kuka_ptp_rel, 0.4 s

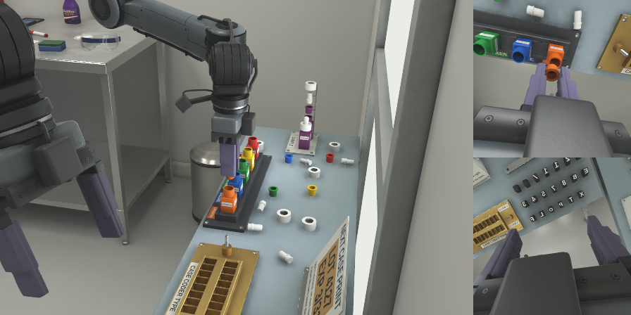R joints -19 -4 4 127 9 -87 -14, 379 -275 272, 34 -1 -94, 0 -100 0, 94. L joints -19 7 -3 104 -50 -83 71, 284 204 119, -1 1 -100, 28 -96 -1, 19. Torso joints 758. Base. Camera 713 -544 586, -43 78 -46, 87 49 1

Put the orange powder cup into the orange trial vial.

R: PTP_REL {A1 0.02, A2 -0.02, A3 0.05, A4 0.00, A5 -0.01, A6 -0.01, A7 -0.05}
L: PTP_REL {A1 0.70, A2 2.67, A3 -3.50, A4 -1.88, A5 2.65, A6 2.37, A7 1.29}
L: GRIP(15.6)
